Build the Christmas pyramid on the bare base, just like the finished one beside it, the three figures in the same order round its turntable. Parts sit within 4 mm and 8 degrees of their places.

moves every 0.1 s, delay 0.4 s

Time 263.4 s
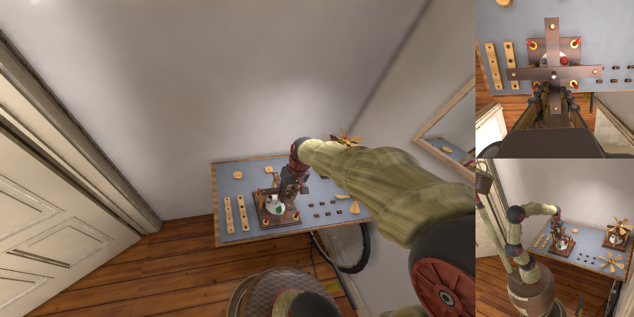C546 R552653342500600499599500516025e548533250

hold
hold
hold
hold
hold
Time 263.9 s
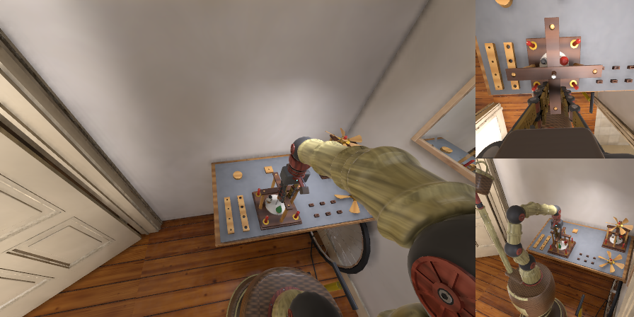C546 R552654342500600499599500516029e548533251

R501497499
R501490499
R502481498
R507478497
R515481495
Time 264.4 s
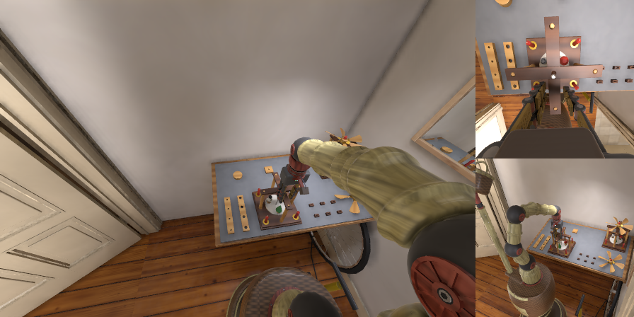C546 R552654341500600499599500516039e548533251

R529488496
R541496498
R550503501500502500500
R554507503500503499500
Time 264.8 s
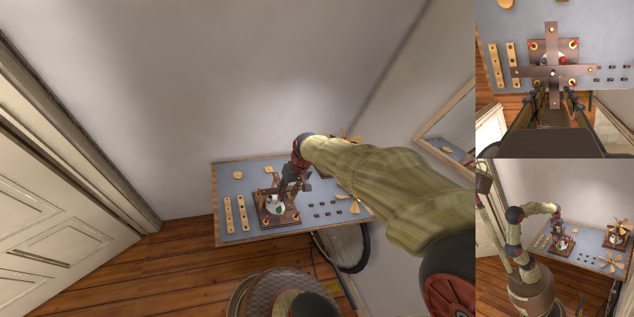C546 R553648341500600499599500516039e548533247

R556509505500503499500
R556510507500503499500
R555512510500504498500
R554513512500505498500
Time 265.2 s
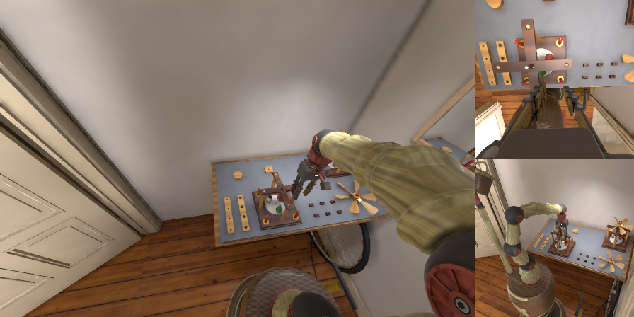C546 R569645341499600499599501515039e549532249

R553514514500506498500
R552514515500506499500
R552515515500506499500
R552514515501506498500
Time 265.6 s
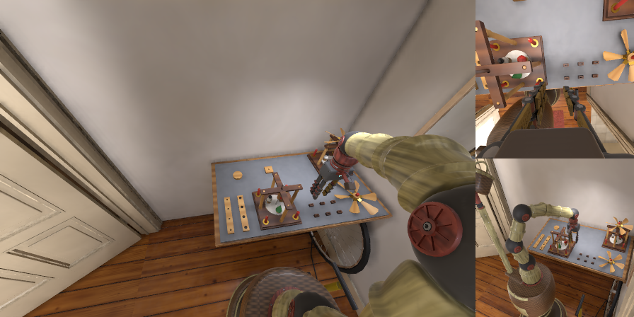C546 R594651345499600499600501509039e557535263

R551514516501506498500
R551514516501506499500
R551515516500506499500
R551515515500506498500
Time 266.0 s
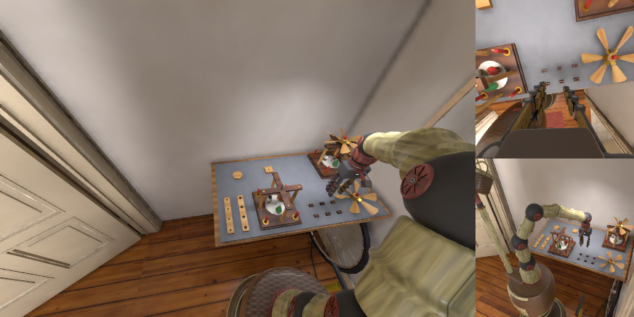C546 R614657351499600499600501502039e566539273

R550515515501506498500
R549515515501506499500
R545517514501505499500
R539518513501504498500
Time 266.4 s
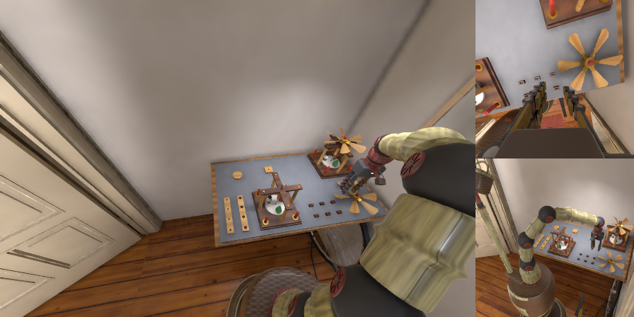C546 R636663358499600499600501493039e579546285

R528519509501503498500
R517520505500503499500
R507518502
R501513501
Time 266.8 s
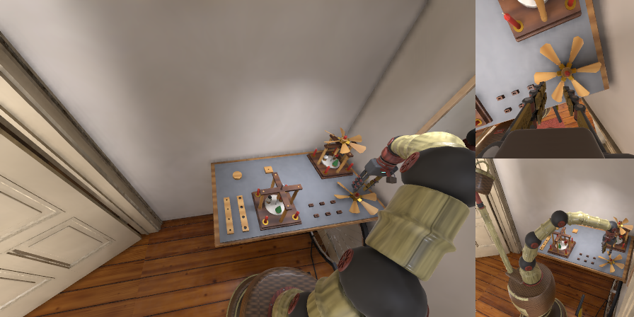C546 R657671364499600499599501484039e593557294

R499505500
R499500499501500499500
hold
hold
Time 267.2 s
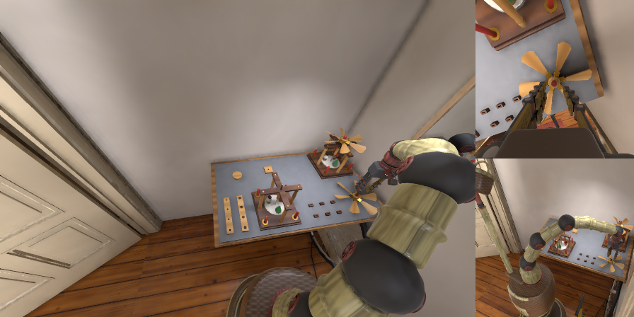C546 R666680367499600499598501480039e600565299

hold
hold
R498498500
R497498500
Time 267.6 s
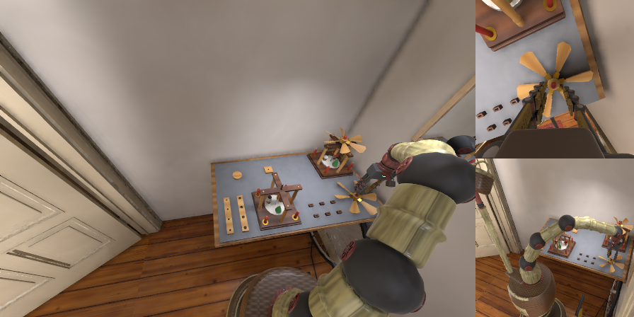C546 R666681367500600500598500480039e600565299

hold
hold
hold
R499504498500500500491
R498511498
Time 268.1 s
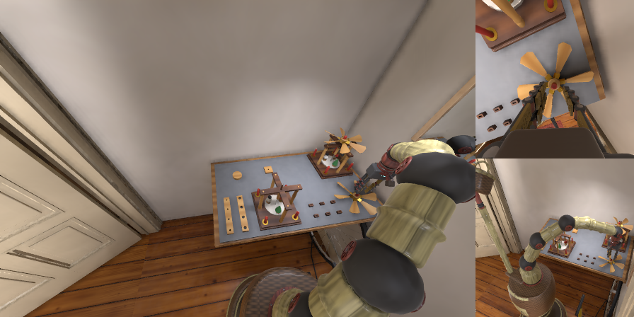C546 R665681368500600500598500480039e600565299

R498516498
R499515499
R499512498
R499507498
R499502499
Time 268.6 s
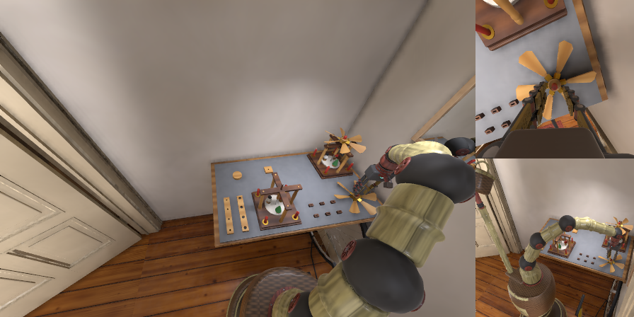C546 R665685367500600499598500480038e601566300

hold
hold
hold
R499498499500500500470
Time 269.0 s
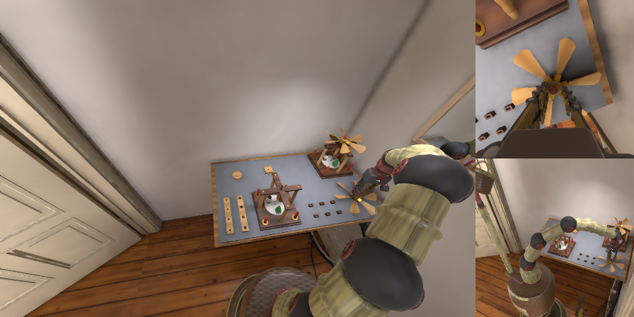C546 R665690367500600499598500480030e602568301

hold
hold
hold
hold
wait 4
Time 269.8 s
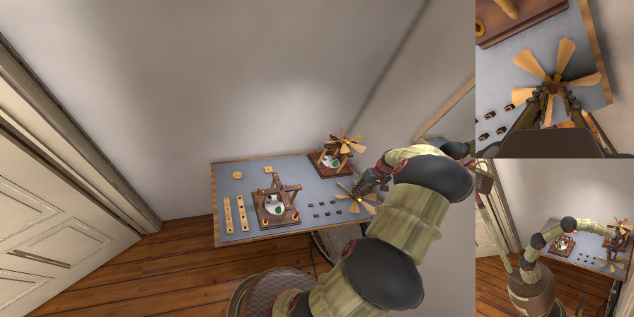C546 R665690367500600499598500480028e602569301

hold
hold
hold
R499494499
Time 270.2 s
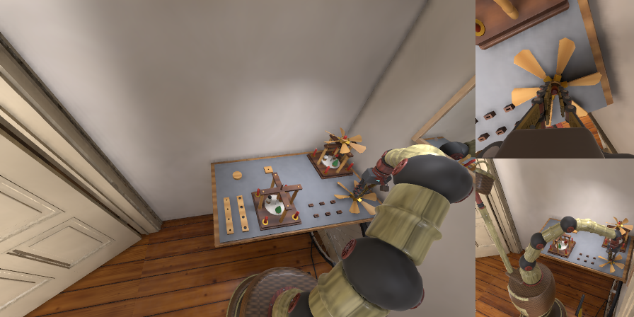C546 R665690367500600499598500480014e602569301

R498488499
R495479498
R490470498500499500500
R480464497
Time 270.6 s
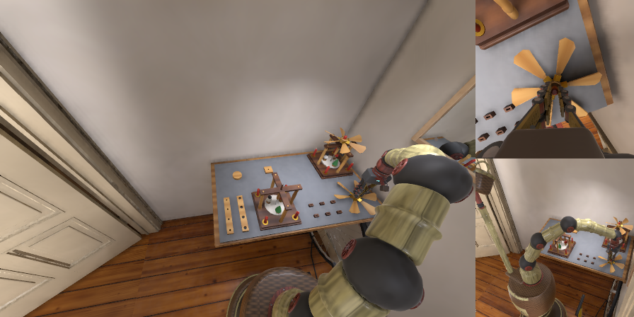C546 R665690367500600499598500480013e602568301

R469462496500499500500
R460463494500498500500
R456464494
R455465493499498501500
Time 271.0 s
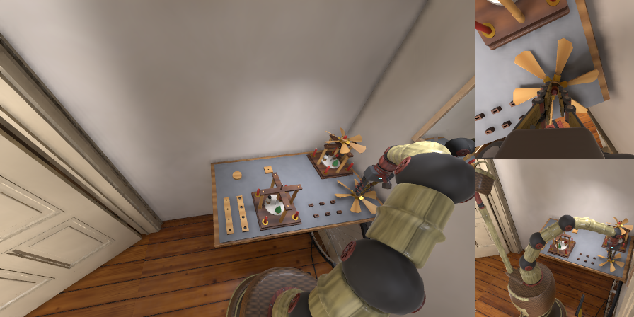C546 R662681367500600500598500481013e596562297

R455466494499498501500
R456465494500498501500
R456465494500498501500
R455465494
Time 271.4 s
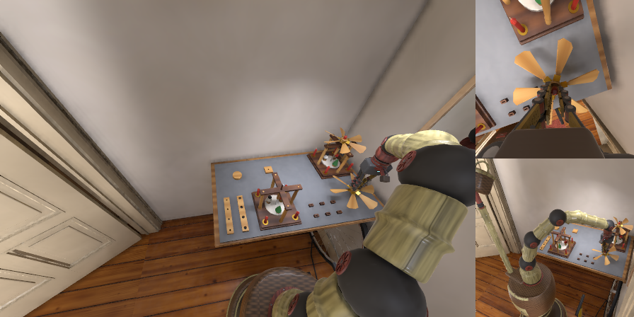C546 R648668365501600500599499483013e587553291

R455465494499498501500
R455465494
R454466494500499501500
R453469494500498501500
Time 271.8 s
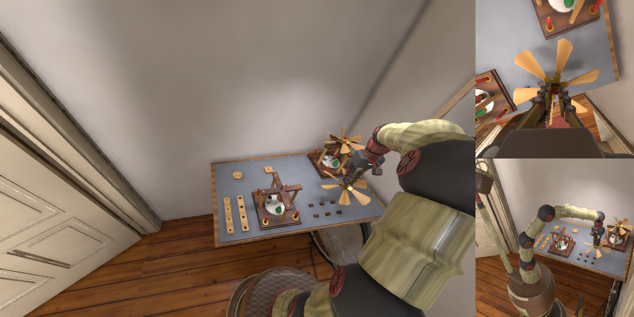C546 R630653363501600500599499486013e574543282

R451472494
R449475494500499501500
R448478494500498501500
R448481493
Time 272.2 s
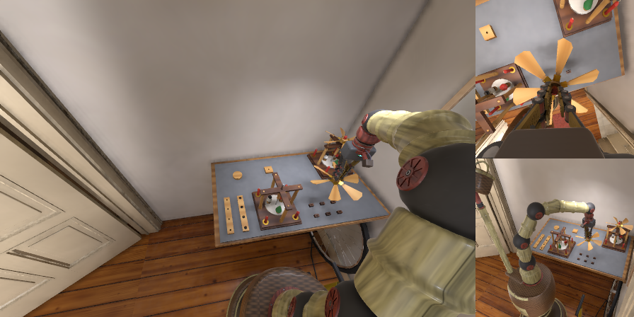C546 R608638360501600500599499488013e560535270

R447484492499498501500
R447488491499497501500
R447492491500497501500
R450496491500498502500
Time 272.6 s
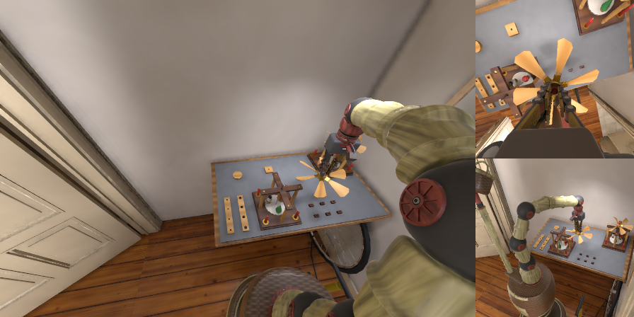C546 R590629358501600500600499491013e554533262

R457499492500498502500
R466504493500498501500
R475510495
R485512497500499501500
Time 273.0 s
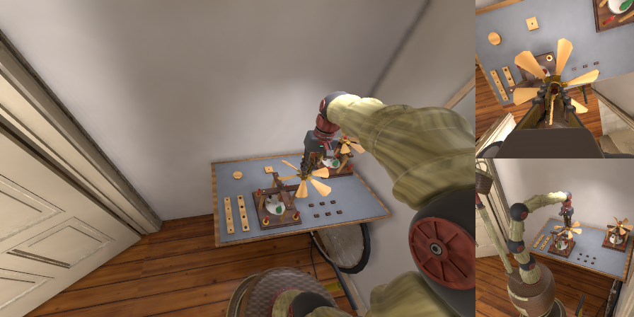C546 R565624354502600500600498495013e549531252

R494511498
R499507499
R501503499
hold
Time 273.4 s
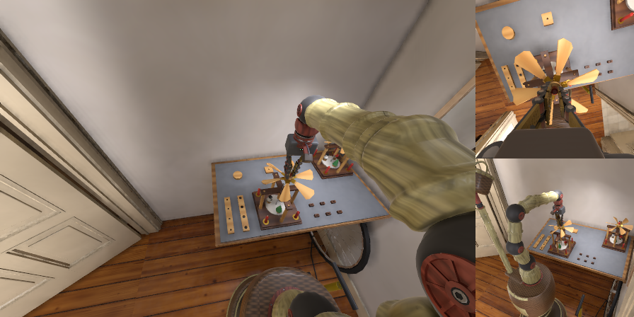C546 R552626352501600500600499497013e548531250

hold
hold
hold
hold
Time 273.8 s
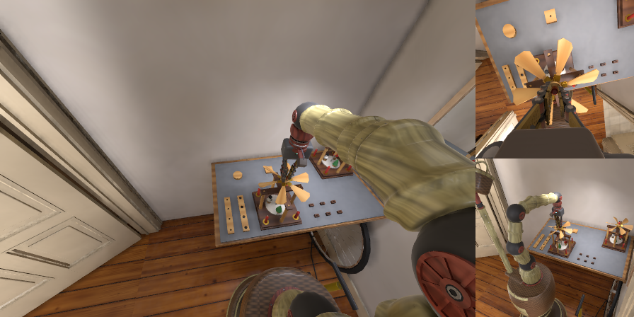C546 R550630352500600500600500497013e548531251

R503499499
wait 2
R501498498
hold
R501501498
R501506499500502500500
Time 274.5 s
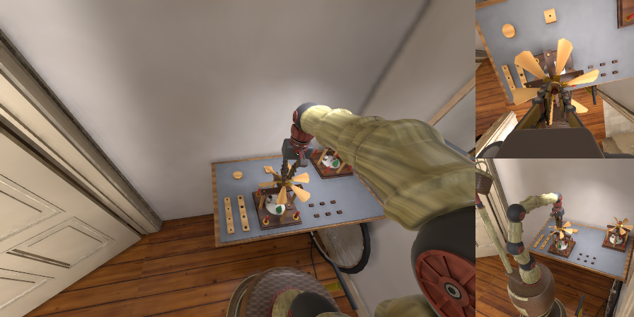C546 R550630352500600500600500497013e548531251

R501508499500503500500
R501506499
R500502499
R500500499
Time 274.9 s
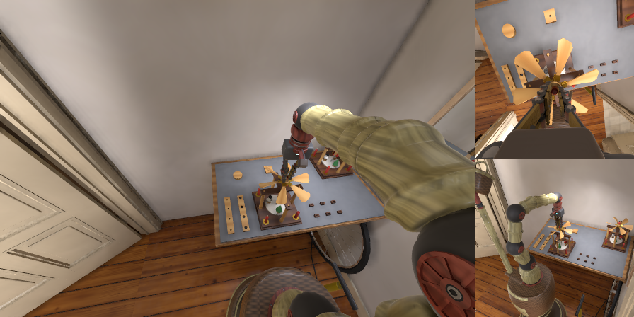C546 R550631352501600500600499497013e548531251

R501500499
R502500498
R502501498
R501502499
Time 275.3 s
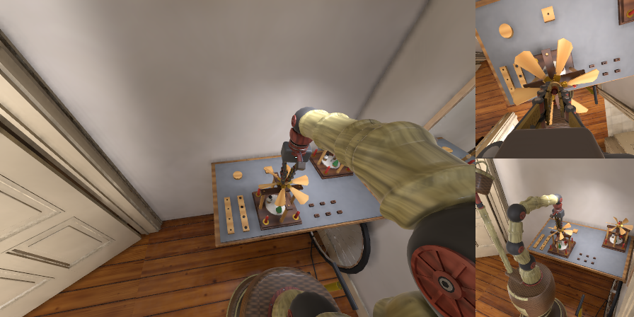C546 R550634352501600500600499495013e548532252

R501504499
R501505499
R501506499
R501506498
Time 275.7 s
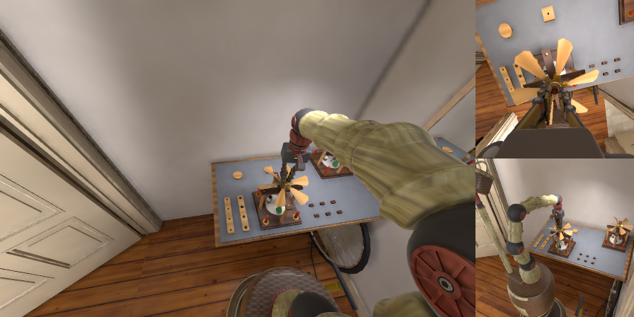C546 R550635351501600500600499495013e548532252

R501504498
R501501499
hold
hold
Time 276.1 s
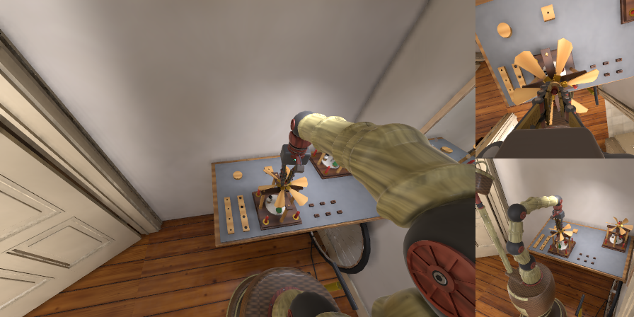C546 R550637352501600500600499495013e548532253

R501500499500500500531
hold
hold
hold
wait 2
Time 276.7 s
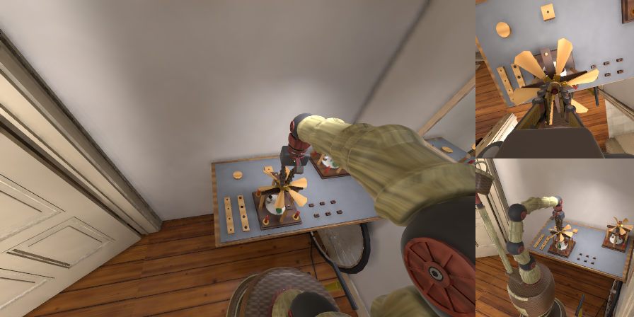C546 R550639352501600500600499495013e548532254

hold
hold
hold
hold
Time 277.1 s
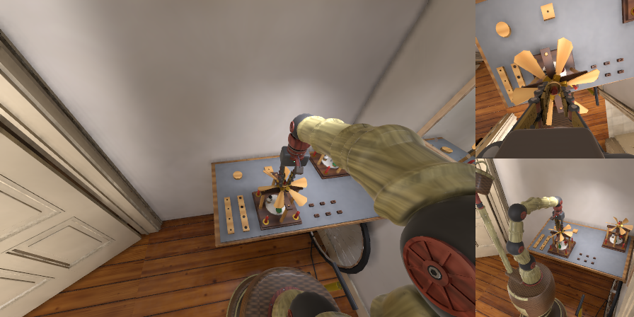C546 R550639352501600500600499495028e548532254

R501494499
R501487499
R501479498
R501473497
R501467494
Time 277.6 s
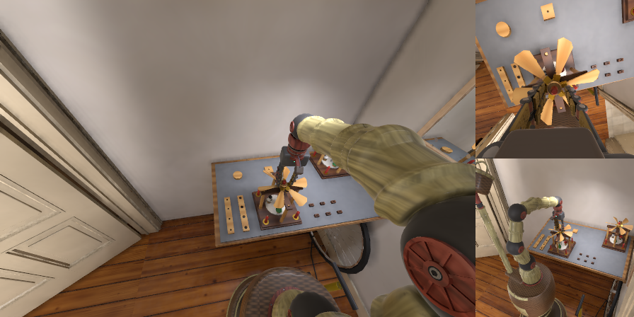C546 R550639352501600500600499495044e548532254

R503462487
R504462480
R504468478
R504478480
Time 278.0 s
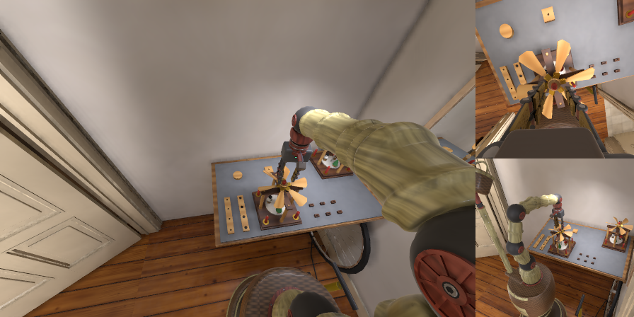C546 R550631351501600500600499495045e548531251

R503486486
R502492492
hold
R501498498
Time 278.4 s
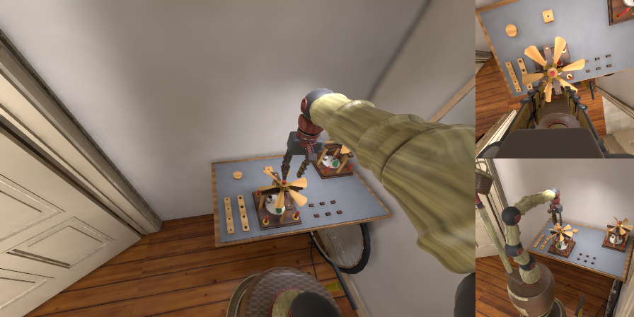C546 R551616345501600500600499495044e547530241

hold
R501498498
hold
hold
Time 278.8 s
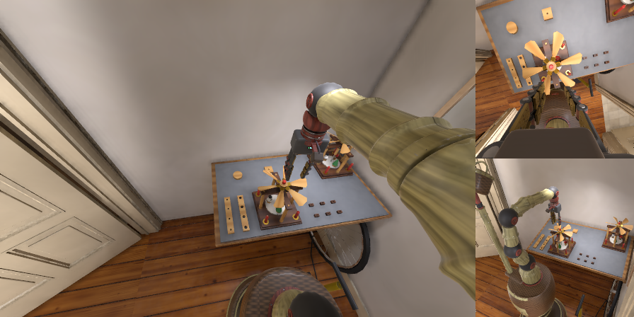C546 R552613341501600500600499495044e547530237

hold
hold
hold
hold
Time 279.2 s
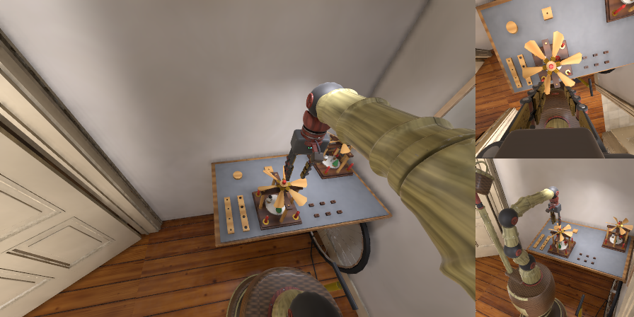C546 R552613341501600500600499495044e547530237

hold
hold
hold
hold
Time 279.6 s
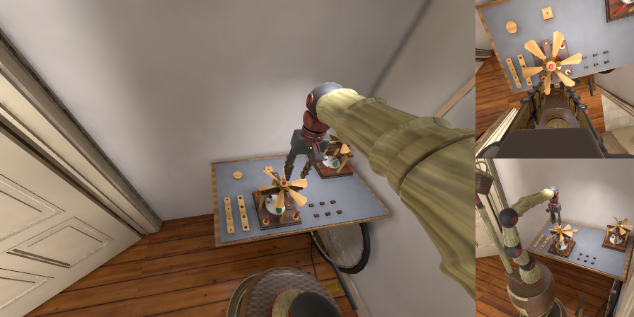C546 R552613341501600500600499495044e547530237

hold
hold
hold
hold
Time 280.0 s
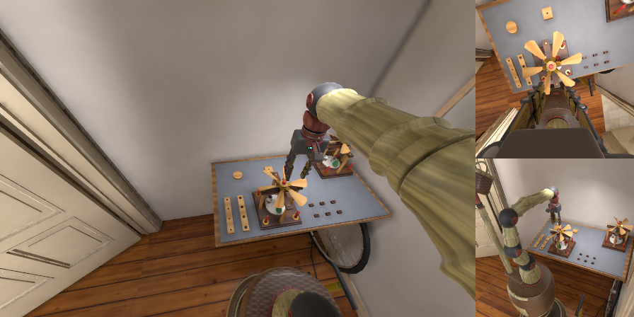C546 R552613341501600500600499495044e547530237

done
